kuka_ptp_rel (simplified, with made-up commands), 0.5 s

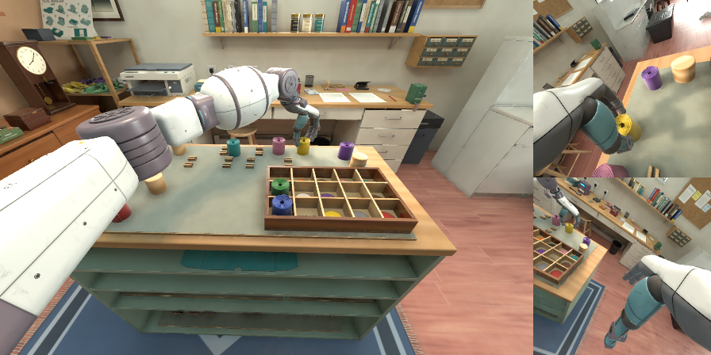R joints 36 81 48 116 88 -103 20, 511 -557 336, 0 0 -100, 100 0 0, 119, tips 21 -14 152, 30 130 154, 6 130 155. L joints 123 13 -81 56 87 -57 -6, 986 -96 72, 2 -2 -100, -67 74 -3, 50, tips 22 -19 153, 30 -89 155, 6 -88 155. Torso joints 288. Base. Head 4 38. Camera 262 6 430, 79 6 -61, 7 -100 0

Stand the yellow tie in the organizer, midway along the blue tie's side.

L: PTP_REL {A1 0.01, A2 0.03, A3 0.00, A4 0.05, A5 -0.01, A6 0.00, A7 0.03}
L: GRIP(31.9)
L: SET_thumb({thumb_x -0.1, thumb_y -12.8, thumb_z -1.2})
L: SET_index({index_x 0.0, index_y 3.6, index_z -1.2})
L: SET_middle({middle_x -0.1, middle_y -1.1, middle_z -1.1})
